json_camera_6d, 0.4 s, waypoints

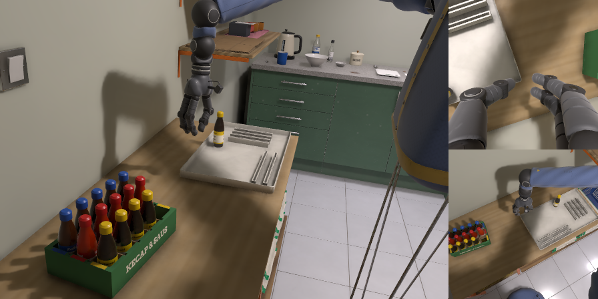R -93 -74 1332, -10 94 31, -57 20 -79, 31, tips 0 -27 177, 15 26 178, -15 26 178. Base. Camera 663, 7 -92 -39
{"arm": {"position": [-0.093, -0.074, 1.332], "rotation": [0.813, 0.259, -0.522, -0.574, 0.205, -0.793], "gripper": 0.031, "thumb": [0.000, -0.027, 0.177], "index": [0.015, 0.026, 0.178], "middle": [-0.015, 0.026, 0.178]}, "base": [0.000, 0.000, 0.000]}

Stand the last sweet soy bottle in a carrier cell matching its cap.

{"arm": {"position": [-0.056, -0.126, 1.468], "rotation": [0.754, 0.294, -0.587, -0.648, 0.182, -0.740], "gripper": 0.031, "thumb": [0.000, -0.028, 0.177], "index": [0.015, 0.026, 0.178], "middle": [-0.015, 0.026, 0.178]}, "base": [0.000, 0.000, 0.000]}
